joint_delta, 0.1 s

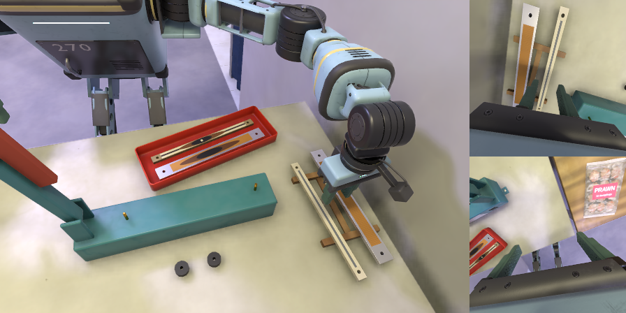R joints 148 31 -92 102 -65 96 -108, 464 -115 242, 0 0 -100, 0 -100 0, 110. L joints 127 57 -90 53 89 -96 12, 584 566 112, -1 1 -100, 28 -96 -1, 37. Torso joints 338. Base. Camera 874 311 636, -60 8 -79, 8 100 4

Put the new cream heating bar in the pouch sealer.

L495501501502500504500500 B500500500
